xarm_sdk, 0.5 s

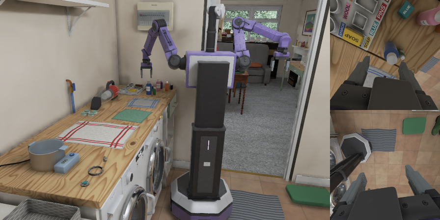R 76 -516 1210, 0 0 -100, 0 -100 0, 94. L 404 479 1072, 0 0 -100, 12 -99 0, 71. Base. Camera -1710 302 1509, 94 0 -33, 1 -100 1
right.set_servo_cartesian([75.8, -515.6, 1209.7, 180.0, 0.0, 0.0])
right.set_gripper_position(850)
left.set_servo_cartesian([404.1, 479.3, 1072.2, -179.9, -0.2, 7.0])
left.set_gripper_position(638)
base.move(0.0, 0.0, 0.0)

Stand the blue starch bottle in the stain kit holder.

right.set_servo_cartesian([75.8, -515.6, 1209.8, 180.0, 0.0, 0.0])
left.set_servo_cartesian([403.8, 459.8, 1063.2, -179.9, -0.2, -6.4])
